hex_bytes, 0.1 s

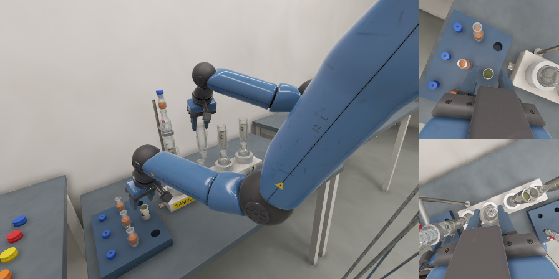R -61 249 745, -18 87 46, 93 0 37, 39. L -269 430 547, -37 87 34, 68 0 73, 48. Camera 533, -4 39 92, 100 9 0

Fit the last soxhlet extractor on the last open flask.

8047D28157EB803838B078008008008008008007D5
